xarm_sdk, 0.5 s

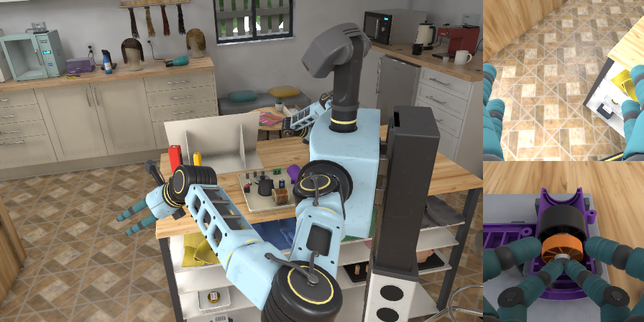R 161 -742 76, -79 -44 -43, -49 87 0, 30, tips 19 -23 109, 19 23 109, -19 8 131, -19 -8 131. L 463 276 316, 75 -25 -61, -32 -95 0, 112, tips 19 66 131, 19 -66 131, -19 -66 131, -19 66 131. Base. Camera -4 841 793, 33 -83 -46, -94 -34 -6
right.set_servo_cartesian([161.2, -742.3, 76.4, 179.8, -64.2, -150.4])
right.set_gripper_position(231)
right.move_thumb(18.6, -23.3, 108.9)
right.move_index(18.6, 23.2, 109.0)
right.move_middle(-18.6, 8.2, 131.3)
right.move_ring(-18.6, -7.9, 131.0)
left.set_servo_cartesian([463.1, 275.9, 315.7, 180.0, -52.6, -18.4])
left.set_gripper_position(850)
left.move_thumb(18.6, 66.0, 131.1)
left.move_index(18.6, -66.1, 131.0)
left.move_middle(-18.6, -66.1, 131.0)
left.move_ring(-18.6, 66.1, 131.0)
base.move(0.0, 0.0, 0.0)

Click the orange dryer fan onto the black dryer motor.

right.set_servo_cartesian([150.4, -747.9, 74.8, 179.8, -64.1, -150.5])
right.set_gripper_position(229)
right.move_thumb(18.6, -23.0, 108.6)
right.move_index(18.6, 23.2, 109.4)
right.move_middle(-18.6, 7.8, 131.2)
right.move_ring(-18.6, -8.8, 130.9)
left.set_servo_cartesian([463.4, 276.4, 315.5, 180.0, -52.6, -18.4])
left.move_thumb(18.6, 66.1, 131.0)
left.move_ring(-18.6, 66.2, 131.0)
base.move(0.1, 0.1, 0.1)
